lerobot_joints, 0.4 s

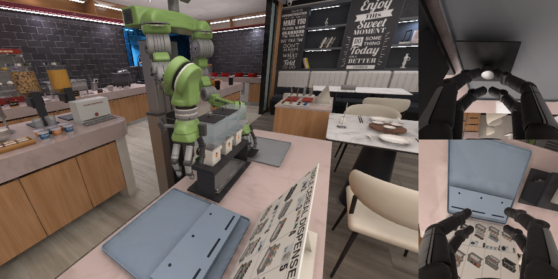R joints 40 45 31 25 136 126 -8, 542 -582 270, 0 0 -100, -24 97 0, 58, tips 19 -37 146, 18 37 147, -18 37 146, -18 -37 147. L joints -24 -21 50 59 13 -79 -42, 506 52 58, 39 0 -92, 0 100 0, 19, tips 18 16 147, 18 -19 146, -18 -9 143, -18 9 143. Torso joints 799. Base. Camera 851 -953 559, -50 77 -39, 85 53 -3
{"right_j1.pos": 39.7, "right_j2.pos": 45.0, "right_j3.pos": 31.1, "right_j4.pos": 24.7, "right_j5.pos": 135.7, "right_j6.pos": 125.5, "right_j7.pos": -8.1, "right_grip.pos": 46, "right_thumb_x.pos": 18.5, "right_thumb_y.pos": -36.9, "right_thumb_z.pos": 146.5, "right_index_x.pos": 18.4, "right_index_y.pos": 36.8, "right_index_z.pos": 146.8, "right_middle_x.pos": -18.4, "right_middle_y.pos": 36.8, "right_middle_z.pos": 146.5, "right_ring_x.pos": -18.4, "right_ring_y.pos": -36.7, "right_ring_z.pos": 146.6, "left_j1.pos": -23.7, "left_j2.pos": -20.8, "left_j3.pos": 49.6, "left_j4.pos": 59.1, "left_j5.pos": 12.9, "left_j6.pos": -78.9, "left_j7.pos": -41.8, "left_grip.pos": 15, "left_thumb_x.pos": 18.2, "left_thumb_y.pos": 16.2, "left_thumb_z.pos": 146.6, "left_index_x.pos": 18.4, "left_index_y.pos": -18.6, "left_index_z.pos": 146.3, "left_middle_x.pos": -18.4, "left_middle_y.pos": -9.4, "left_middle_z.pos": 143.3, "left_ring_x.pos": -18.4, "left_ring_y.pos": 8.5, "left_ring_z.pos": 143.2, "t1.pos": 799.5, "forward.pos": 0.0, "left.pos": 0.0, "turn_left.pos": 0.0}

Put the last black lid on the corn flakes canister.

{"right_j1.pos": 39.7, "right_j2.pos": 45.1, "right_j3.pos": 31.0, "right_j4.pos": 24.7, "right_j5.pos": 135.8, "right_j6.pos": 125.5, "right_j7.pos": -8.0, "right_grip.pos": 46, "right_thumb_x.pos": 18.5, "right_thumb_y.pos": -36.7, "right_thumb_z.pos": 146.5, "right_index_x.pos": 18.4, "right_index_y.pos": 37.6, "right_index_z.pos": 146.4, "right_middle_x.pos": -18.4, "right_middle_y.pos": 36.7, "right_middle_z.pos": 146.4, "right_ring_x.pos": -18.4, "right_ring_y.pos": -36.9, "right_ring_z.pos": 146.7, "left_j1.pos": -23.8, "left_j2.pos": -27.1, "left_j3.pos": 62.8, "left_j4.pos": 66.2, "left_j5.pos": 20.6, "left_j6.pos": -96.8, "left_j7.pos": -37.0, "left_grip.pos": 2, "left_thumb_x.pos": 18.2, "left_thumb_y.pos": -7.5, "left_thumb_z.pos": 134.4, "left_index_x.pos": 18.4, "left_index_y.pos": 14.6, "left_index_z.pos": 128.2, "left_middle_x.pos": -18.4, "left_middle_y.pos": 12.8, "left_middle_z.pos": 130.9, "left_ring_x.pos": -18.4, "left_ring_y.pos": -13.7, "left_ring_z.pos": 130.9, "t1.pos": 799.6, "forward.pos": 0.0, "left.pos": -0.1, "turn_left.pos": 0.0}
